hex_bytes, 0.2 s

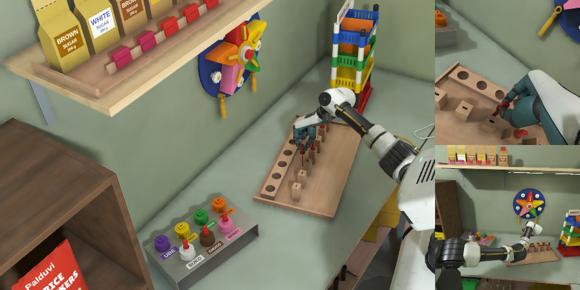R 177 1124 1281, -11 98 -17, -92 -4 40, 0, tips 15 36 124, 16 54 125, 7 44 69, -10 40 61, -21 40 55. Base. Camera 1250, -7 65 76, 99 10 0

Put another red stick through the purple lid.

89C8275DA800800800FFF8008008008008008008008017EB8017FF7EA7F87F37F6800800800
